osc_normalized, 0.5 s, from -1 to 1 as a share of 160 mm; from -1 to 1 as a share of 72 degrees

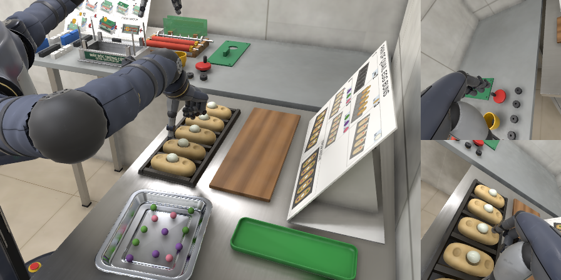R 464 -137 98, -6 4 -100, 71 70 -2, 63, tips 15 -7 124, 15 97 126, 6 43 74, -10 40 66, -21 39 59. L 501 280 254, 0 0 -100, -100 0 0, 96, tips 15 12 123, 21 -106 124, 4 -106 125, -13 -107 122, -28 -104 102. Camera 291 -941 605, 24 79 -56, 96 -30 -1

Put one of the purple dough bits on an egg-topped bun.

[-0.178, -0.434, -0.011, -0.002, -0.011, 0.112, 0.41, 0.001, 0.113, 0.002, 0.000, -0.106, 0.001, 0.000, 0.000, 0.000, 0.000, 0.000, 0.000, 0.000, 0.000, 0.000, 0.000, 0.000, 0.000, 0.000, 0.000, 0.000, -1.00, 0.000, 0.000, 0.000, 0.000, 0.000, 0.000, 0.000, 0.000, 0.000, 0.000, 0.000, 0.000, 0.000, 0.000, 0.000]
